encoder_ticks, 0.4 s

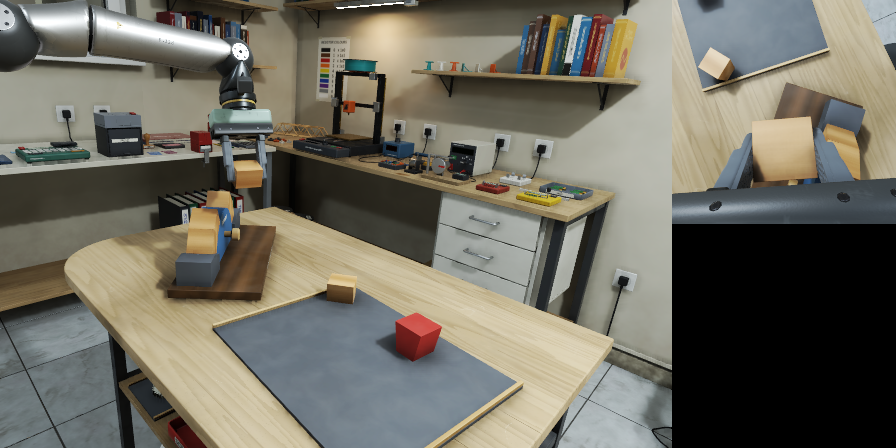R joints -30 44 -45 63 8 86 101, 635 -9 220, -10 -35 -93, -95 32 -2, 49. Torso joints 428. Base. Camera 162 -710 406, 68 66 -32, 71 -70 6
1712,2545,1532,2769,2141,3029,3193,49,428,0,0,2048

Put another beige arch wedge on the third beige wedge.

1635,2558,1517,2793,2238,3065,3413,39,428,0,0,2048
